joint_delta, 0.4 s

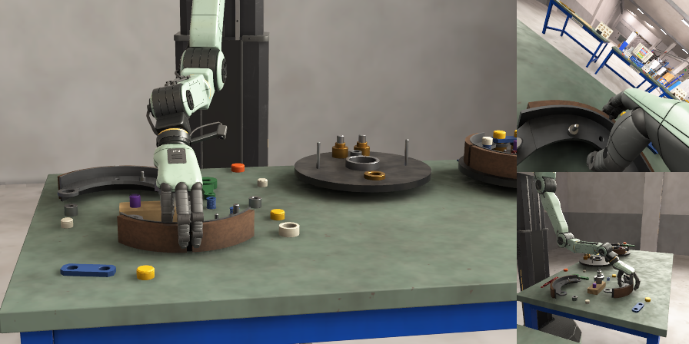R joints 4 22 72 13 -52 -19, 746 5 851, 10 2 -99, 98 19 10, 70, tips 19 12 149, 31 101 150, 8 101 150, -13 49 80. Torso joints 734. Base. Camera 2167 189 1349, -97 -4 -26, -4 100 0

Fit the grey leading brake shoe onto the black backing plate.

R500498492501511497501t500500500r500500500 B500500500
